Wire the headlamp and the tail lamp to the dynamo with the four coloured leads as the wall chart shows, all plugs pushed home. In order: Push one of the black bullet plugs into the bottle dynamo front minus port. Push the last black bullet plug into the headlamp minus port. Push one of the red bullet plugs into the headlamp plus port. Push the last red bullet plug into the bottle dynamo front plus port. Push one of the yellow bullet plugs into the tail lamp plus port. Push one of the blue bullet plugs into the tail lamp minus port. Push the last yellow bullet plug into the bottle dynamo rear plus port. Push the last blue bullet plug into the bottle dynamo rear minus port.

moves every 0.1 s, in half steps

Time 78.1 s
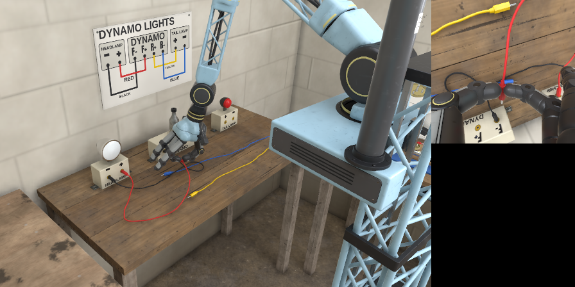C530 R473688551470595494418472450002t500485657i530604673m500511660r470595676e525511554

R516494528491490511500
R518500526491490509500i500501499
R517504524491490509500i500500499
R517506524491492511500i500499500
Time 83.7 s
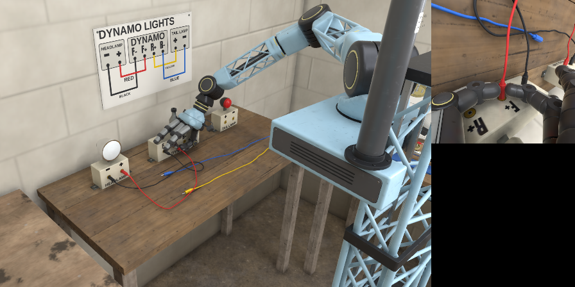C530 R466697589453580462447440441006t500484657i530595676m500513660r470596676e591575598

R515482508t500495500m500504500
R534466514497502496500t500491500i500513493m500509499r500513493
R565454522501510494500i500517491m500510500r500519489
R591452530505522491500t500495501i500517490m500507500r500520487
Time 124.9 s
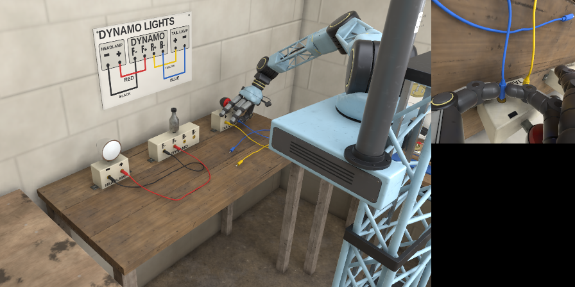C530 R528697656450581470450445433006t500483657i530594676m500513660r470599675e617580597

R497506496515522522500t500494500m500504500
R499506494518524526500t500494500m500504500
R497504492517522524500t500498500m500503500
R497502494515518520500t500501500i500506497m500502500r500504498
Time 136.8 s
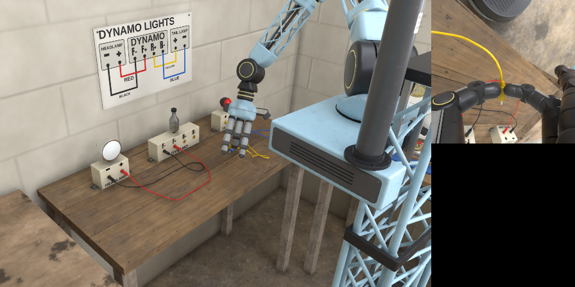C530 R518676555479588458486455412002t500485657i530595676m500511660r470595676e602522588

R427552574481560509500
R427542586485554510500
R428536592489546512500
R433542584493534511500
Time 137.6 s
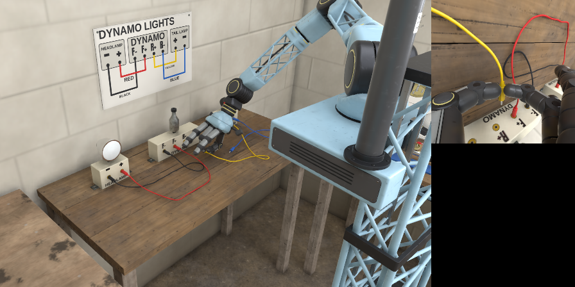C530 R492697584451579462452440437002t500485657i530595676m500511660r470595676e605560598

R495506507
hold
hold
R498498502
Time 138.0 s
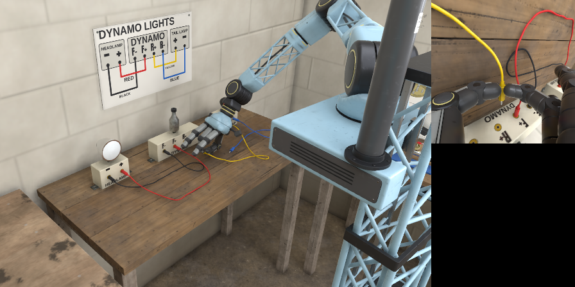C530 R491698584451579463452440436002t500485657i530595676m500511660r470595676e605561598

R482498515500502498500
R465498527497502496500
R456500536
R458500536
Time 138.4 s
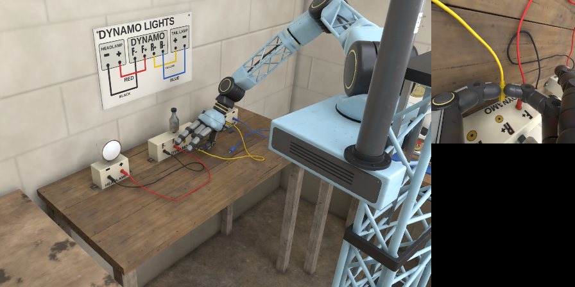C530 R485698589452579462451440437002t500485657i530595676m500511660r470595676e599562598

R464500533
R468500529
R477500521
R486500514
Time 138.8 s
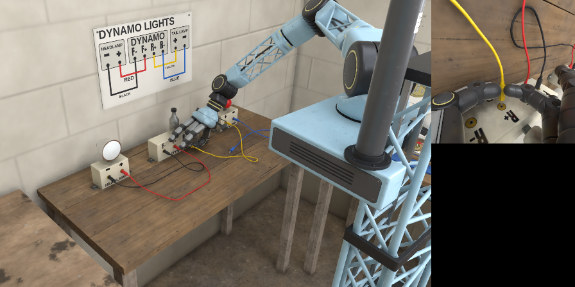C530 R478698596452579462451440437002t500485657i530595676m500511660r470595676e594565598

R489498510
R491496509
R489498512
R486498514
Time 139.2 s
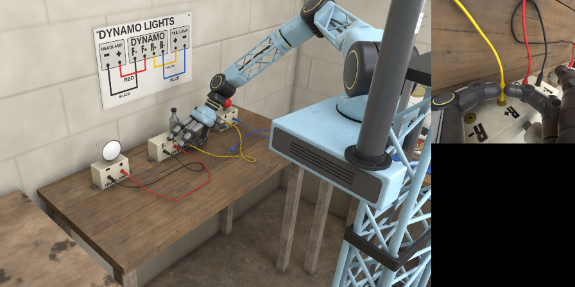C530 R476698597452579462451440437002t500485657i530595676m500511660r470595676e592566598

R484498518
R481498521
R479498523
R479500523
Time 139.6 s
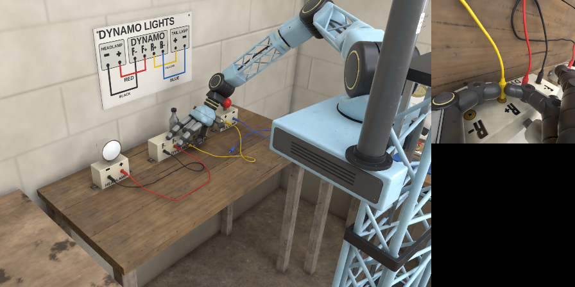C530 R475697599452579462451440437003t500485657i530595676m500511660r470596676e591567598

R479500521
hold
R489500512
R493500507
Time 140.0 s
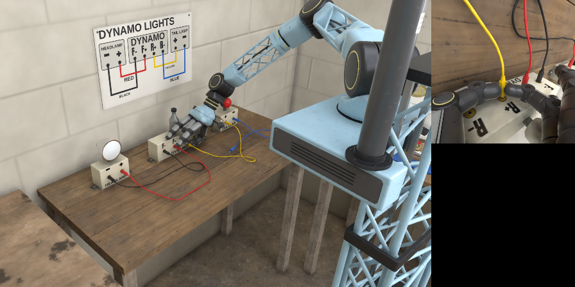C530 R475697599451579462451440437003t500485657i530595676m500511660r470596676e591567598

R495500507
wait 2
R495500507t500509495m500484491
Rt500500499m500499500
R497500504t500499500m500500501
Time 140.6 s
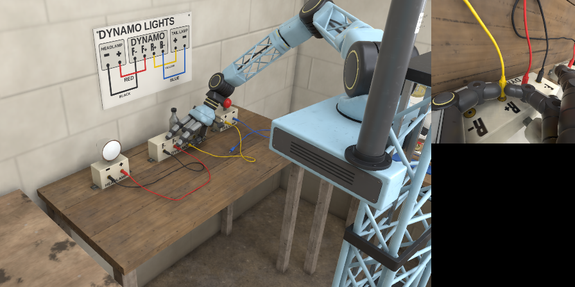C530 R475697599452579462451440437003t500485657i530595676m500511660r470596676e591567598

R496502503500502500500t500499500m500501500
R498504500504508503500t500499500
R499506496509516509500t500498500m500501499
R501506492512522515500t500494500i500502499m500504500r500502499
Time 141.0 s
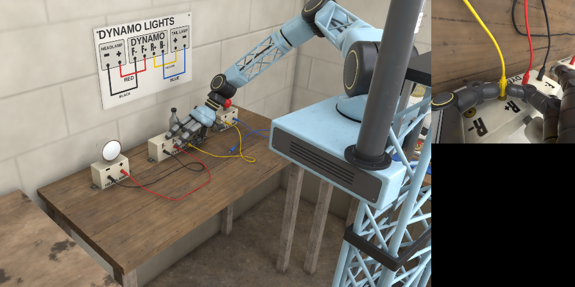C530 R475698599447579468449441438007t500483657i530595676m500513660r470595676e594566598

R501506490513522518500t500493501i500515492m500506500r500516491
R503504492512522517500t500494501i500522487m500506500r500517490
R503502492512518515500t500498501i500522485m500503500r500516490
R501500496507510509500t500502501i500515489m500501500r500515489
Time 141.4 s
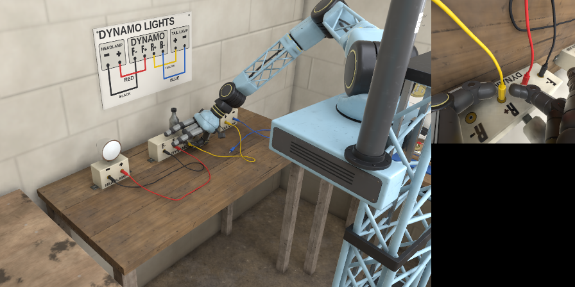C530 R475698598434574485447440440019t500477657i530614666m500519660r470611668e602567598

R500500498503504504500i500510492m500499500r500513490
R500500502t500502500
Rr500505496
hold
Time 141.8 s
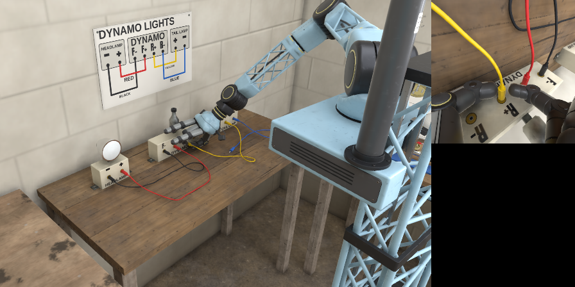C530 R475698598433573487447440440016t500479658i530623658m500519660r470624658e603567598

Ri500501499
Rt500503500m500497500
Rt500504500m500495500
Rt500505500m500495500
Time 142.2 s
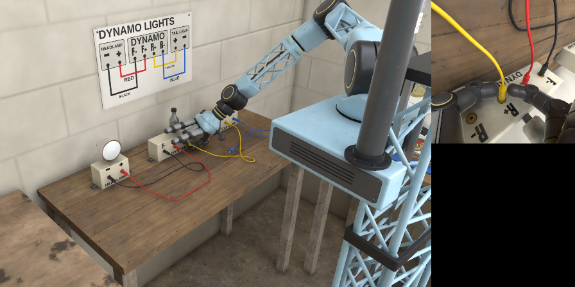C530 R475698598433573487447440440010t500482658i530624657m500515660r470625657e603567598

Rt500504500m500495500
Rt500499500m500499500
Rt500505496i500497503m500489493r500498502
Rt500512491i500493506m500478485r500494505
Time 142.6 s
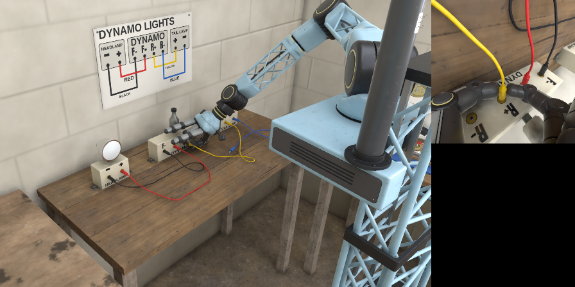C530 R475698598433573487447440440007t500483657i530623658m500513659r470624658e604567598

Rt500518488m500473480r500491508
R498500500i500492506m500475483r500492507
R495500505t500517490i500492506m500474483r500492506
R491500509t500516491i500492506r500492506
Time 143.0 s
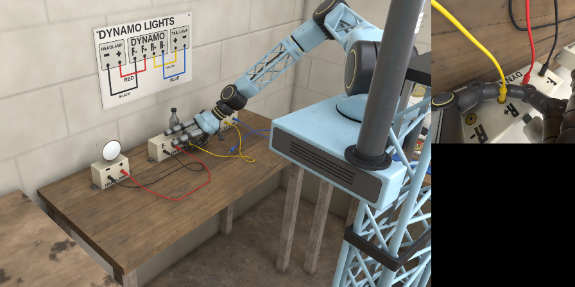C530 R474699598433573486447440440004t500485656i530615665m500512658r470615666e603568598

R486498514i500492505r500494504
R482498517i500492505
R480498519i500492505
R484498514i500492505r500502499
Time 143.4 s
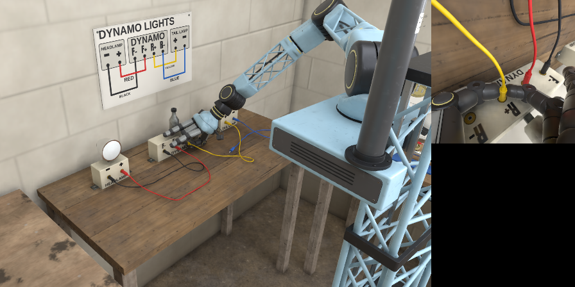C530 R473699599433573486447440440004t500485655i530605671m500512658r470605672e602569598

hold
R489498512
R497496504
R500496500
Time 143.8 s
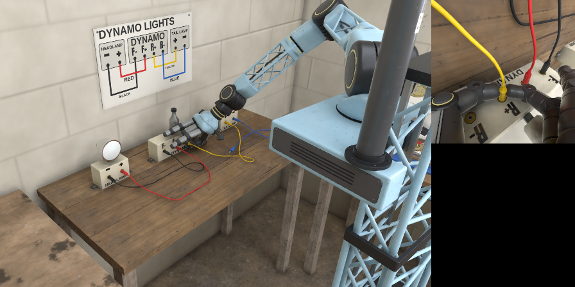C530 R473699599433573487447440440004t500485656i530600675m500512658r470607671e602569598

R500498500
hold
hold
Rt500508496m500485493r500501500
R500498500t500500501m500499500
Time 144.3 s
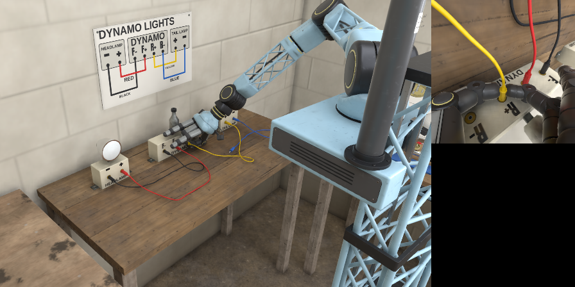C530 R473699599433573487447440440004t500484656i530600675m500512658r470607671e602568598

R502498500t500499500m500499500
R502498500m500500499r500500501
R502498500t500500499m500500499
R506494499t500499499m500500499
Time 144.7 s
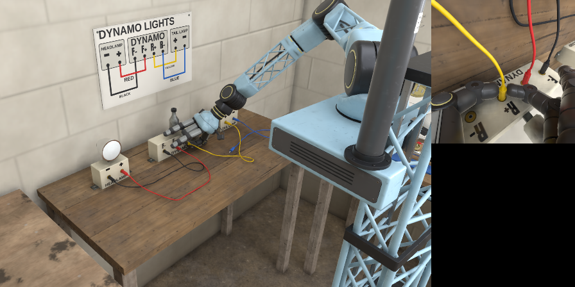C530 R474698599433573487447440440009t500482657i530600675m500514659r470607671e603568598

R516478502t500496499i500502499m500504499r500501500
R529462504502496498500t500494500i500513492m500507500r500508494
R543450508505474491500t500494501i500518488r500508494
R553446507510448483500t500497501i500518487m500504501r500511492e503434494
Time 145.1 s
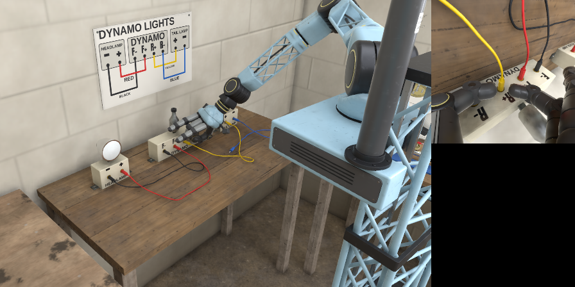C530 R480691599436575483450443435019t500477657i530610669m500520659r470611668e607560598

R562454510515432478500i500512491r500512491e483432492
R568468509519428477500i500508493r500510492e471440492
R572480511521428477500t500501501i500505496r500506494e471450492
R576488510523426479500i500503497r500503497e473454492
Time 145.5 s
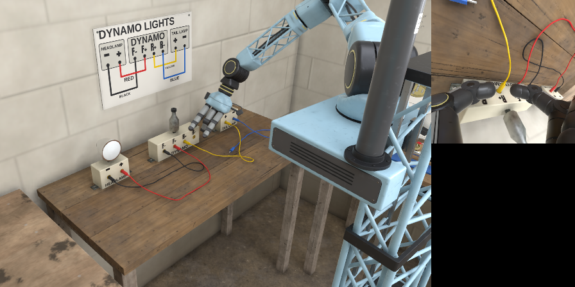C530 R492684601457585469478457412021t500476657i530622659m500521660r470622659e603547596

R578498510526426482500r500503497e479462493
R578504510528428486500
R576512510531428490500i500504496
R574522508531428494500i500505496r500505496
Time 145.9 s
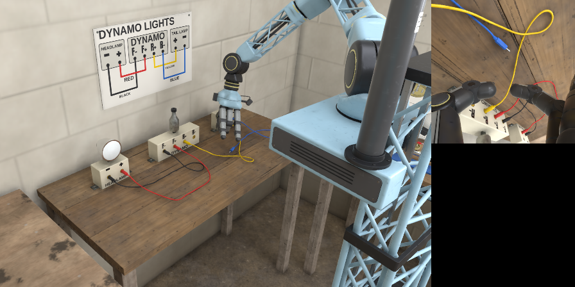C530 R512685603485596474531480407021t500477658i530620661m500521660r470622660e601539594

R564534508530432498500
R549544506528438500500r500502498
R529544502520456499500i500501499
R512534500512476500500
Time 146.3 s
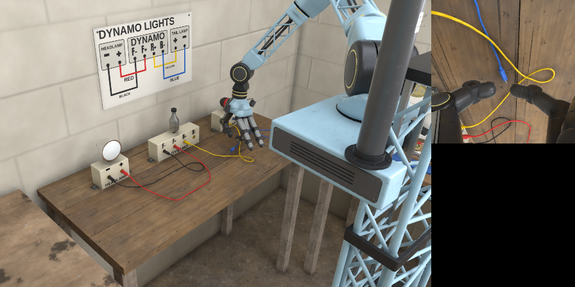C530 R523693605493599489568497427021t500477658i530625657m500521660r470625657e599536593

R504520499
R500506500502498500500
hold
hold
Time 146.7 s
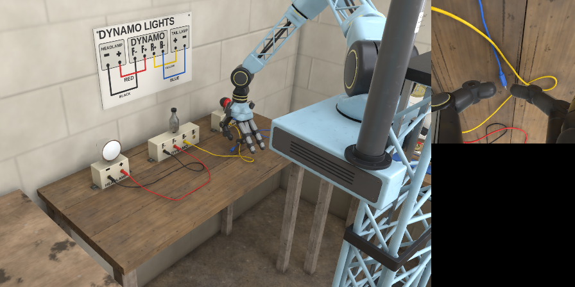C530 R523696605493599491571499430021t500477658i530625657m500521660r470625657e598537593

R496506501500496500500
R494514499500490500500
R492526499500484500500
R494534499500482500500
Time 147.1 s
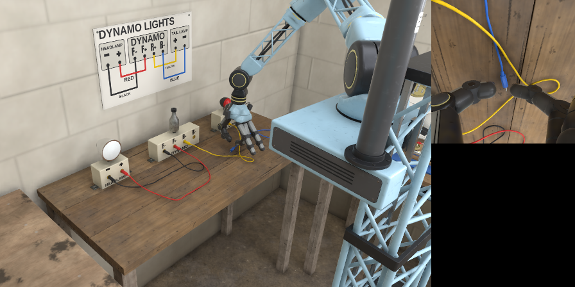C530 R522699605493599491576499435021t500477658i530625657m500521660r470625657e596540594

R498538498500486500500
R500534500500494500500
R500524498
R500514500
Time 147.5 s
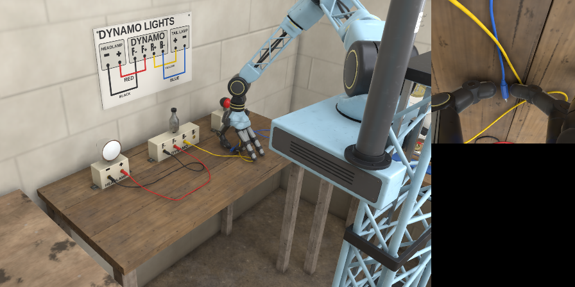C530 R521706605494599490580498440020t500477658i530625657m500521660r470625657e595546596

R500506500
Rt500499501
Rm500500501
hold
Rt500500501m500499501
Rt500504501m500496501
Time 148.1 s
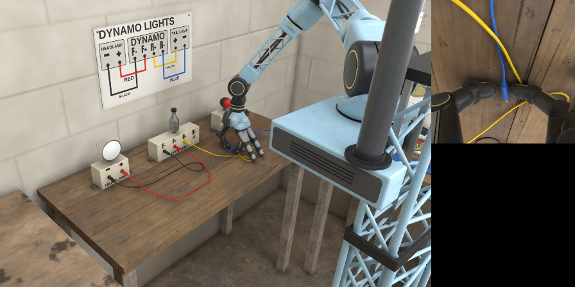C530 R521706605494599490580499439020t500478657i530625657m500521660r470625657e594546596

hold
Rm500495501
Rt500503500m500495500
Rt500503500m500495500
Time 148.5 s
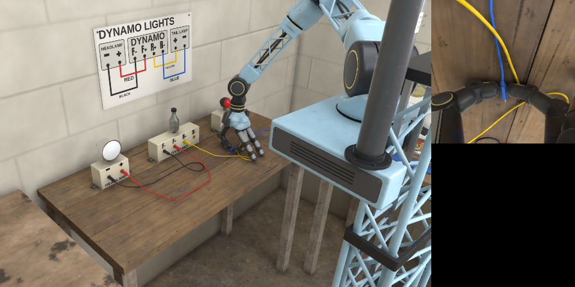C530 R521706605494599490580499439010t500482657i530625657m500515660r470625657e595546596

Rm500495500
Rt500503501m500499501
Rt500505497i500497502m500490495r500497503
Rt500512493i500494505m500479487r500493506
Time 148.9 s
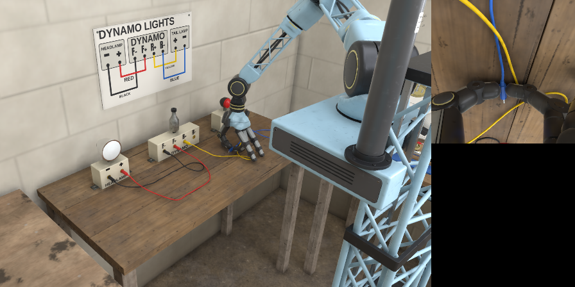C530 R521706605494599490580499439005t500484657i530623658m500513659r470624658e595546596

R500500498t500517489i500493506m500471480r500493506
R496480499i500492506r500492506e510492499
R492458497498504498500i500492506r500492506
R489450495490530489500t500517490i500492506m500473481r500492506
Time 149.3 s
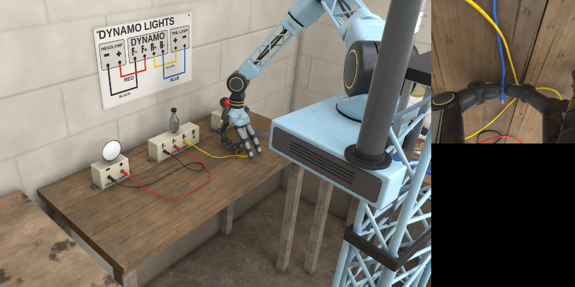C530 R521701605495599489577496436003t500485656i530615665m500511659r470614666e596544595

R485454492481556480500i500492505r500492505
R476466487473570479500i500492505m500472481r500492505
R474472487469574482500i500492505r500492505
R474478483466574486500i500492505r500492505
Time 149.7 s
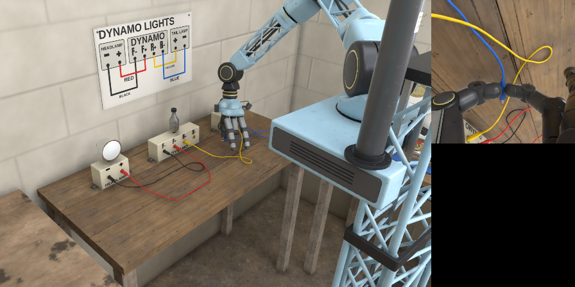C530 R517694602500596473540476412003t500485656i530607670m500511660r470606671e592543595

R469484482464572491500i500492505m500472480r500493504
R469492480463572495500i500492504r500496502
R469496478464572501500
R469504478465574507500r500498500
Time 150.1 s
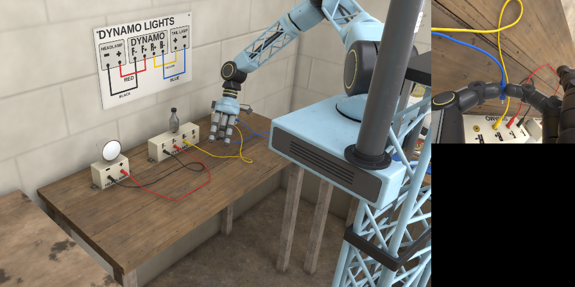C530 R508691597480585452484448416002t500485657i530597675m500511660r470599675e598551597

R469510478465574511500i500497501r500498501
R472518484468570514500r500497501
R476524489472562518500r500497501
R482528498484540514500
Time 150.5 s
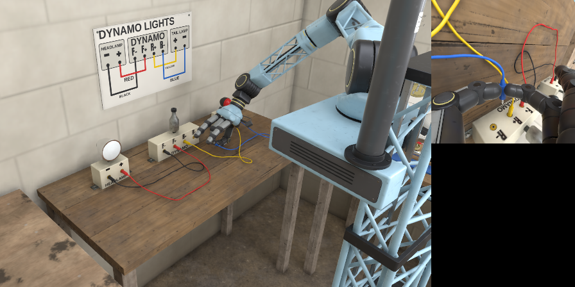C530 R502695594449571451456430444003t500485657i530595676m500511660r470595676e614565597

R482526504493518507500
R486518504
R496508501500502502500
hold
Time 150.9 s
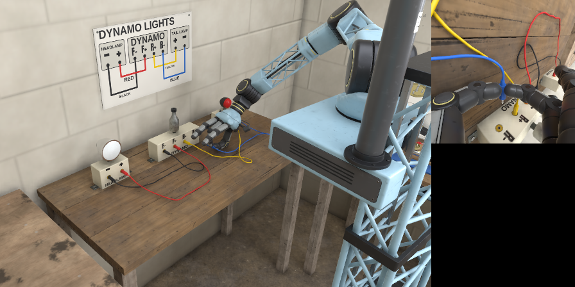C530 R500697595446569452455428447003t500485657i530594676m500511660r470595676e617571597

hold
hold
hold
R484502516500498498500
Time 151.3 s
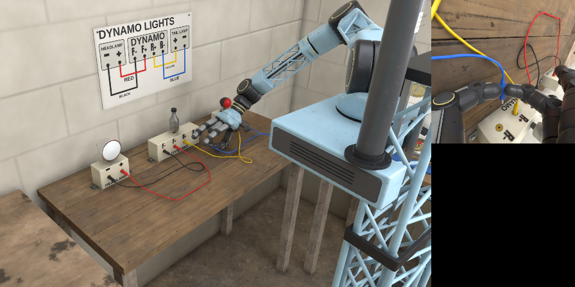C530 R500697595445569453455428447003t500485657i530594676m500511660r470595676e617572597

R466502533
R455504538498498498500
R458502536
R464500533
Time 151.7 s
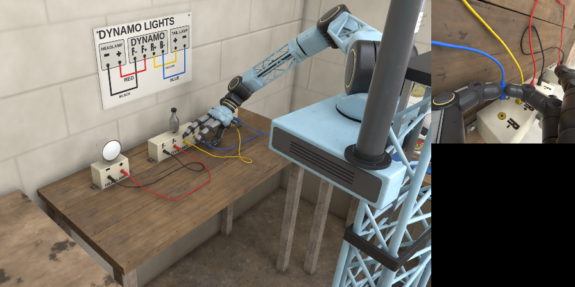C530 R491698603447569451455428447003t500485657i530594676m500511660r470595676e608575598

R468498529
R477500521
R484500514
R489500510
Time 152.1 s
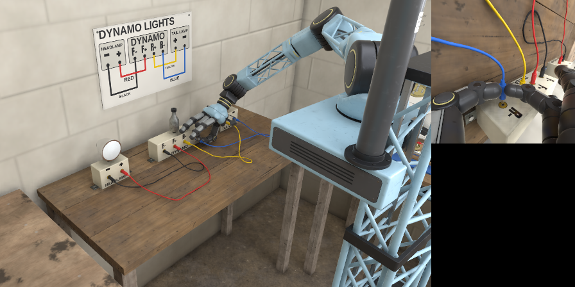C530 R486698607447569451455428447003t500485657i530594676m500511660r470595676e602578598

R489498510
R488498514
R484498514
R484498514
